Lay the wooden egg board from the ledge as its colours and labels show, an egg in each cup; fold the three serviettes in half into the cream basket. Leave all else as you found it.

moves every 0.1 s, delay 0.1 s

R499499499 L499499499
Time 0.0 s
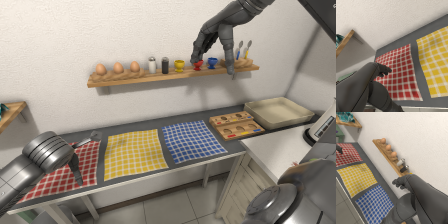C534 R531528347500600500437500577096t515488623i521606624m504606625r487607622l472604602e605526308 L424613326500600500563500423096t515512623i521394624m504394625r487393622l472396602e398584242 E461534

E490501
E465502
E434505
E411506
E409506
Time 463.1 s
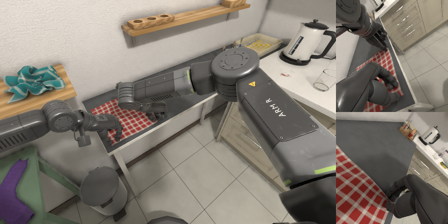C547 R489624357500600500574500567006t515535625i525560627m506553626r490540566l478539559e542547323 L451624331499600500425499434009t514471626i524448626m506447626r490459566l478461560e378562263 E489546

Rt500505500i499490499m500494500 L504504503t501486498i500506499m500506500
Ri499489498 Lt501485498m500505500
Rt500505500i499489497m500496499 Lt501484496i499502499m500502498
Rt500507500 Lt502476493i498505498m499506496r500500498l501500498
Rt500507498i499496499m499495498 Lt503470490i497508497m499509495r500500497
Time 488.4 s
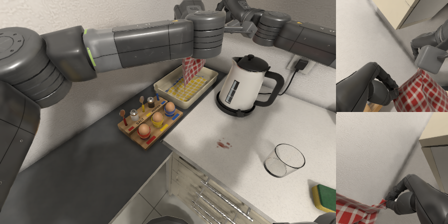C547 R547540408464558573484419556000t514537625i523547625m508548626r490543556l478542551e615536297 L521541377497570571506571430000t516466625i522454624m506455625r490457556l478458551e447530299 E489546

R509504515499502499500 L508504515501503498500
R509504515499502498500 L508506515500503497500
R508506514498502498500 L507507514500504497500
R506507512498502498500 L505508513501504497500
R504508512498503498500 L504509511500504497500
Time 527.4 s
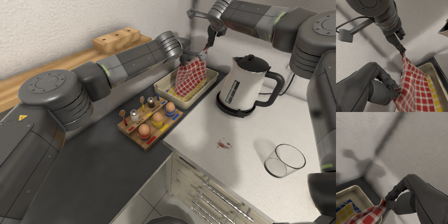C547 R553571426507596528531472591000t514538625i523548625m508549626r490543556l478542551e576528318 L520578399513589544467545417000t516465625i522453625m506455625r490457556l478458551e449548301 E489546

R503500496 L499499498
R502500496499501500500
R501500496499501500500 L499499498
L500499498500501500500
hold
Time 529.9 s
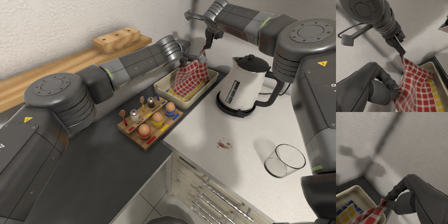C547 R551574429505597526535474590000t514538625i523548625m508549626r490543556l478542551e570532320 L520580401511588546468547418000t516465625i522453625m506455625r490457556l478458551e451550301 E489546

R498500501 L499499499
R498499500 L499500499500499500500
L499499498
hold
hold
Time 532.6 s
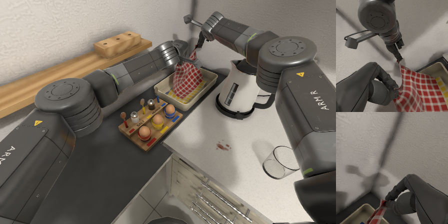C547 R543577440488590542535464587000t514538625i523548625m508549626r490543556l478542551e565540322 L518581407510583554466554423000t516465625i522453625m506455625r490457556l478458551e454552301 E489546

hold
hold
hold
R500498497 L498498497
R500498496
L499498498
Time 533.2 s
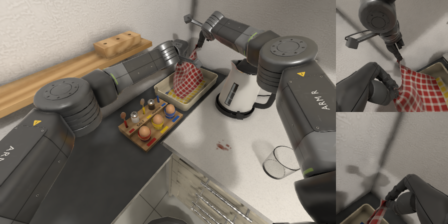C547 R543577440488590542535464587000t514538625i523548625m508549626r490543556l478542551e566540322 L518581407509583554466554423000t516465625i522453625m506455625r490457556l478458551e453552301 E489546

L500498498
R499498498
hold
hold
hold
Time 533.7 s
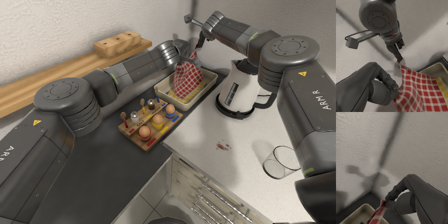C547 R543577440488590542535464587000t514538625i523548625m508549626r490543556l478542551e566540322 L518581407510583554466554423000t516465625i522453625m506455625r490457556l478458551e453552301 E489546

hold
R499500498501499501500 L498500498
R498501498 L498501499501501500500
R497504499502500502500 L497502500
R496505500502500502500 L496503500501501501500
R496507500503500502500 L495505500501500501500
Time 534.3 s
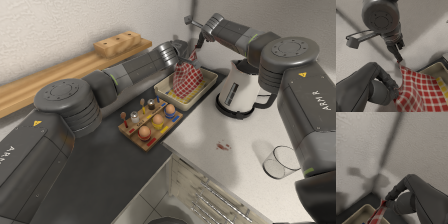C547 R542578440485589544535463586000t514538625i523548625m508549626r490543556l478542551e566541322 L517582407510583555464555424000t516465625i522453625m506455625r490457556l478458551e453553301 E489546

R495507501503500503500 L494507501502500501500
R495508501503500503500 L495506501502501501500
R495507500503500503500 L495505501502501501500
R496505500502500502500 L496503500
R497503499502500502500 L497503500501500500500
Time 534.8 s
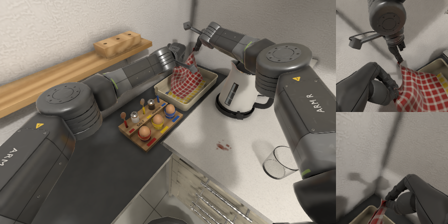C547 R540583442481586548537461584000t514538625i523548625m508549626r490543556l478542551e566544323 L515585409509582557463556426000t516465625i522453625m506455625r490457556l478458551e453555301 E489546

R497502499 L497502499501500500500
R498502498501500501500
L498500498
hold
hold
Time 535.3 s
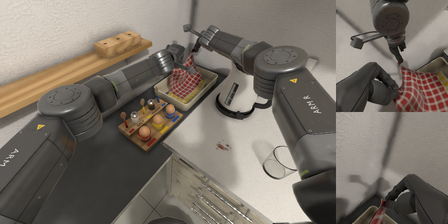C547 R540584442480585549538461584000t514538625i523548625m508549626r490543556l478542551e565546323 L515586409509581558463556426000t516465625i522453625m506455625r490457556l478458551e452556301 E489546

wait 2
R500497496499500499500 L500497496
R500495495498500498500 L500495495499499500500
R500493493497500496500 L500493493498498500500
R500492491496501495500 L501491491498497499500
R500491489495501494500 L501490488497497499500
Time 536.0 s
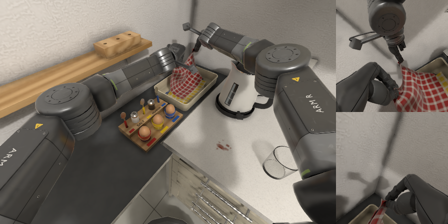C547 R540582441484588546536462585000t514538625i523548625m508549626r490543556l478542551e566543323 L515585407508582556465555424000t516465625i522453625m506455625r490457556l478458551e451555301 E489546

R499491487494500494500 L501490487496496500500
R498492487494499494500 L500491486496496500500
R498493487494499495500 L501492486496496499500
R497495487494498496500 L499493486497496499500
R496496487495497498500 L498495486497496500500
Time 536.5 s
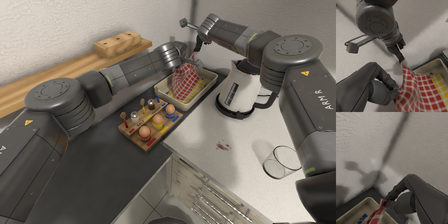C547 R540580435492593536532468589000t514538625i523548625m508549626r490543556l478542551e567539322 L516581401505586551471550419000t516465625i522453625m506455625r490457556l478458551e448552302 E489546

R495498487496497498500 L497497486497495500500
R494499487497497498500 L498497486497495500500e498494500
R494499488497497498500 L497497486498495500500
R495498489498497499500 L496498487498496501500
R494499490498497500500 L496499489498497501500
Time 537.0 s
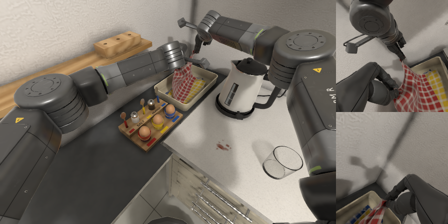C547 R538580430493595530526473593000t514538625i523548625m508549626r490543556l478542551e571536321 L515580395500588548477547415000t516465625i522453625m506455625r490457556l478458551e445550302 E489546

R494500492498497500500 L497498491499497500500
R496500494 L497498493499498500500
R497500495499499499500 L498498495
R498499496 L498498496499499500500
R498499497500499500500 L499499497500499500500
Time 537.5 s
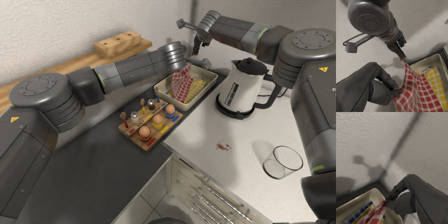C547 R536580427492596528523475594000t514538625i523548625m508549626r490543556l478542551e573536321 L514580392499589546480545413000t516465625i522453625m506455625r490457556l478458551e444549302 E489546

R499498498e498499501
Re497498501
hold
hold
hold
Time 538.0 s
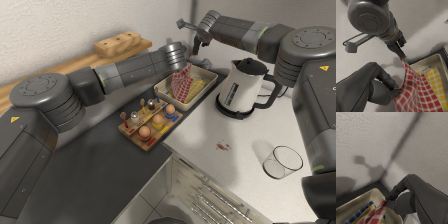C547 R536580427492596528523475594000t514538625i523548625m508549626r490543556l478542551e573535320 L514580392498589546480545413000t516465625i522453625m506455625r490457556l478458551e444549302 E489546

hold
hold
hold
R499499499 L499499499
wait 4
R501498499500501500500 L499498500501501500500
R502498500 L499497502
R503499501500502500500 L499497504501501500500
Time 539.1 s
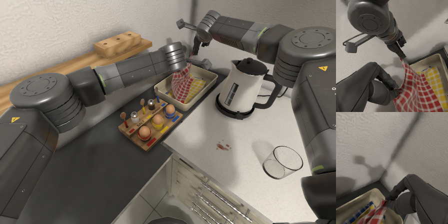C547 R536580427492596528523475594000t514538625i523548625m508549626r490543556l478542551e572535321 L514580392498588547480545413000t516465625i522453625m506455625r490457556l478458551e445550302 E489546

R504500501499503500500 L500497505502502501500
R506500502499504500500 L500497507503503501500
R506499503499504500500 L499497509503503501500
R506499504499504500500 L499496510503503500500
R507500504499504500500 L499496510503503500500
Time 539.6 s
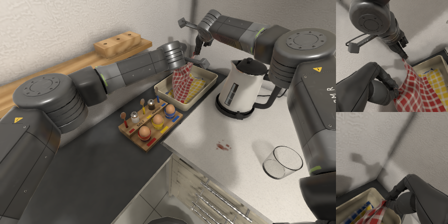C547 R539581430493596527529476593000t514538625i523548625m508549626r490543556l478542551e569537321 L514579397499587550476548416000t516465625i522453625m506455625r490457556l478458551e447550302 E489546

R507500503499504500500 L499497509503502501500
R506499503 L499497507503502501500
R504499502500503500500 L500497505502502500500
R504499501 L499497504502502500500
R502498500500502500500 L499498503
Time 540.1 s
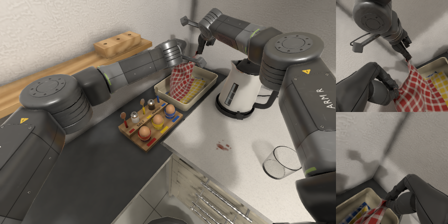C547 R543581432494596526534478591000t514538625i523548625m508549626r490543556l478542551e565539322 L514578402501585553472551419000t516465625i522453625m506455625r490457556l478458551e449550301 E489546

R502498500 L499498502501501500500
hold
hold
L499499498
hold
hold
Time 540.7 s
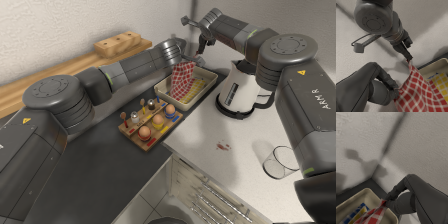C547 R544581433495596526535478591000t514538625i523548625m508549626r490543556l478542551e565539322 L514578403501584554471552420000t516465625i522453625m506455625r490457556l478458551e449551301 E489546

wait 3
R499497498
R499496498 L500499498
R499494498501500499500
R499493498 L501500499499500500500
R500491498501500498500 L501500499
R500490498501500498500 L501500499499501500500
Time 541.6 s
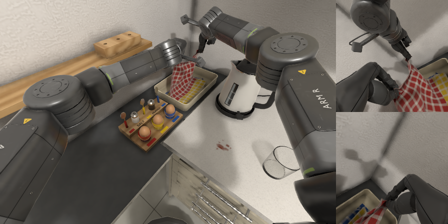C547 R544580433496596527535477591000t514538625i523548625m508549626r490543556l478542551e564538322 L515579403501584554471551419000t516465625i522453625m506455625r490457556l478458551e451551301 E489546

R500491498502500498500 L501500498499501500500
R500492498501500498500 L500500498
R500493499501500498500 L501500498499500500500
R499493499 L500500499499500500500
R499495498501499499500
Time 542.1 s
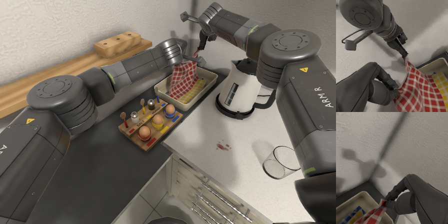C547 R544576433499596528534474590000t514538625i523548625m508549626r490543556l478542551e564537322 L516579403501585552470550419000t516465625i522453625m506455625r490457556l478458551e452551301 E489546

R499496498 L499499499
R500497498
L499499498
hold
hold
hold
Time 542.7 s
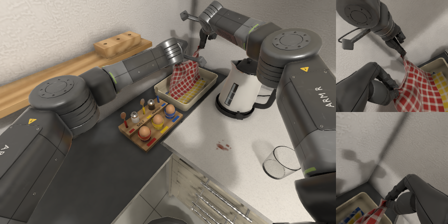C547 R544575434499596529533473590000t514538625i523548625m508549626r490543556l478542551e564537322 L516580404501586552470550419000t516465625i522453625m506455625r490457556l478458551e452551301 E489546

hold
hold
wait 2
R498499498
R497500499501500501500 L498500498
R496502499502500502500 L498501499500501500500
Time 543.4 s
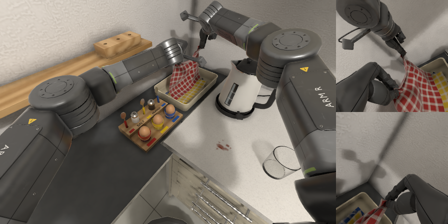C547 R544575434499596529533473590000t514538625i523548625m508549626r490543556l478542551e564537322 L516580404501586552470550419000t516465625i522453625m506455625r490457556l478458551e452551301 E489546

R496503500502500502500 L497502499499501501500
R496504501502500502500 L497503500
R494505501503500503500 L498503499500501501500
R494506501503500503500 L497504499
R494506502503500503500 L496503499500501501500
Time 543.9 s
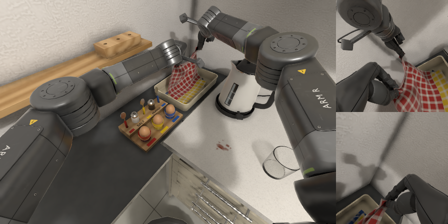C547 R542578435494594533535471589000t514538625i523548625m508549626r490543556l478542551e564539322 L515582404501586551468549419000t516465625i522453625m506455625r490457556l478458551e452552301 E489546

R494504502503500503500 L497503500
R495503501503500503500 L497502500500501501500
R496503500502500502500 L498502499
R497503499501500502500 L497501499
R497501499501499501500 L498501499
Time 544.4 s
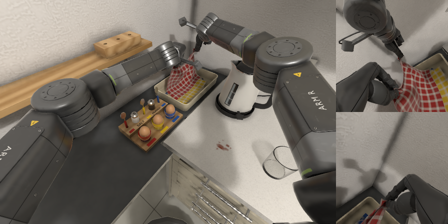C547 R540581437490593536536469588000t514538625i523548625m508549626r490543556l478542551e563541323 L514584405500586551466548419000t516465625i522453625m506455625r490457556l478458551e452553301 E489546

R498500499501500501500 L498500499500501500500
hold
hold
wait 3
R498498497
hold
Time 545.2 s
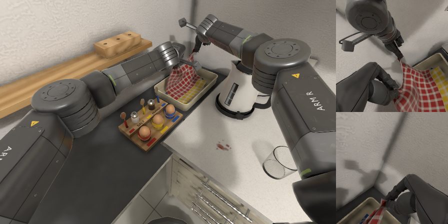C547 R539581437489592537536469588000t515538625i523548625m508549626r490543556l478542551e563542323 L514584405501586551465548419000t516465625i522453625m506455625r490457556l478458551e452553301 E489546

R499498497
hold
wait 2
R498499498501499500500 L498500498500500501500
R497500499502499501500 L498501498501499502500
R496502500503500502500 L497503499501499503500
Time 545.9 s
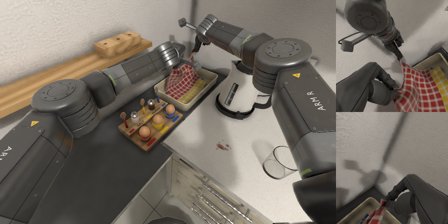C547 R539581437489592538536468588000t514538625i523548625m508549626r490543556l478542551e564542323 L513585405500586551465548419000t516465625i522453625m506455625r490457556l478458551e452553301 E489546

R495503501503500503500 L497504500502500503500
R494505502504500504500 L495505501502500503500
R492506503505500505500 L495507501503500504500
R492507503506500505500 L494507502503500504500e504501500
R492507502506500506500e497506501 L494508502502500504500
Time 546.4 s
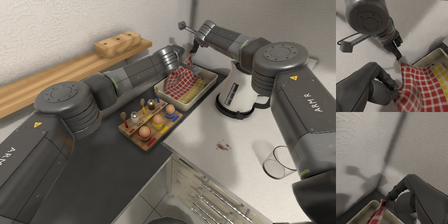C547 R536584440483588544538465586000t515538625i523548625m508549626r490543556l478542551e563545323 L512588406494584554463548421000t516465625i522453625m506455625r490457556l478458551e453554301 E489546

R493507502506501507500 L494506502502500503500
R493507502506501507500 L495507501502502502500
R493508501506500507500 L494508501
R493509501506500508500 L492507502501502501500
R494508502506501509500 L493507502502503501500
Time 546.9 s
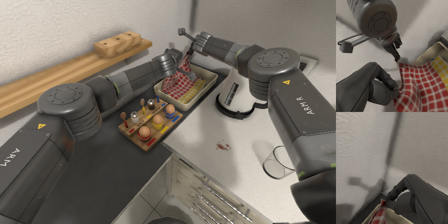C547 R532588442473581553543461582000t515538625i523548625m508549626r490543556l478542551e563548323 L509592408492582556459549423000t516465625i522453625m506455625r490457556l478458551e452556301 E489546

R495509502506502510500 L493507501502503501500
R495507501506502509500 L494507501501502501500
R495507500506501509500 L495506501501502501500
R496505500505501508500 L496505500501502501500
R497505499503501506500 L496504500502502501500
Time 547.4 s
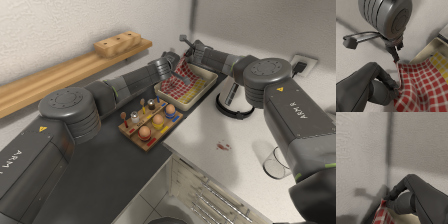C547 R530592444463571560550461577000t515538625i523548625m508549626r490543556l478542551e563553323 L507596410493581558455550426000t515465625i522453625m506455625r490457556l478458551e452558301 E489546

R497502499503501505500 L496502500
R498502498 L497501499
R499500498501501502500
hold
hold
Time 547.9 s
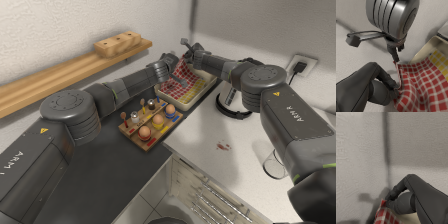C547 R529594445459565563555462575000t515538625i523548625m508549626r490543556l478542551e562557323 L506597411493580560454551427000t515465625i522453625m506455625r490457556l478458551e451559301 E489546

hold
L499499498500501500500
Re503505501 Le498504501
R499501497 L499500498
R500504497500500499500 L499502497
R500503498500499499500 L499501498500500499500
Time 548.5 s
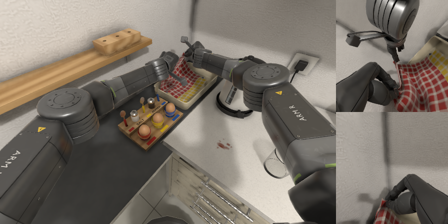C547 R529593444459566563555462575000t515538625i523548625m508549626r490543556l478542551e563556323 L506596410494580560453550427000t515465625i522453625m506455625r490457556l478458551e450558301 E489546

R500509497498499498500 L499505497499500499500
R500512496497499497500 L500508497498500499500
R501511496497500496500 L500508497
R503510495496500496500 L501507496498499499500
R503507495495500495500 L502504496498499499500
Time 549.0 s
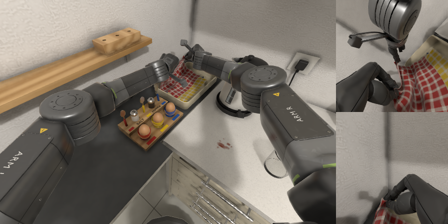C547 R530598444461570560552462577000t515538625i523548625m508549626r490543556l478542551e562558323 L506599410494581558454549426000t515465625i522453625m506455625r490457556l478458551e451560301 E489546

R505505494494499494500 L503503495497500499500
R506504493493499493500 L504503493497500499500
R507503492492499492500 L506502492497500498500
R507501491492499491500 L508502491497500498500
R508500491492499491500 L508501491497500498500
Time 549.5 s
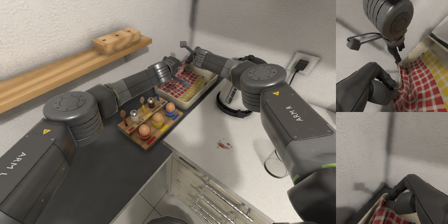C547 R533602441469580551547466582000t515538625i523548625m508549626r490543556l478542551e562556323 L509601408496584554455547424000t515465625i522453625m506455625r490457556l478458551e452560300 E489546

R507499491493499492500 L507500491497500499500
R505498493494499494500 L505499492498500499500
R503498494496499496500 L504498494499500499500
R501498496497500498500
R500498497499500499500 L500499497
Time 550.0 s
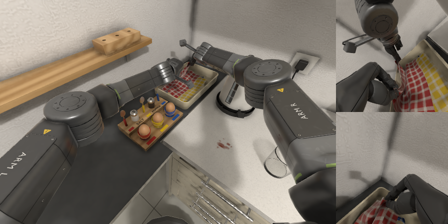C547 R537603438478588542542470586000t514538625i523548625m508549626r490543556l478542551e563554323 L512602405498586551456545422000t515465625i522453625m506455625r490457556l478458551e453560300 E489546

hold
hold
hold
hold
R501500496499500499500e496497501 L501500497
R503502495498501497500e497499499 L503501495499499499500
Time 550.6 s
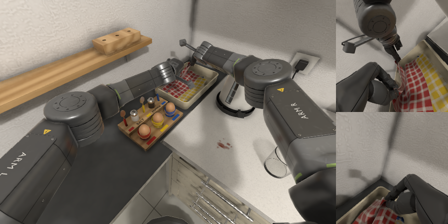C547 R537603438478588541542470586000t514538625i523548625m508549626r490543556l478542551e563553323 L512602404498586550456545422000t515465625i522453625m506455625r490457556l478458551e453561300 E489546

R505503493497501496500e499499500 L505503493
R506506491496501495500 L507505491
R507506491496501494500 L508506491499500500500
R506506491495501494500 L508506491
R506505492496501494500 L506504492499500499500
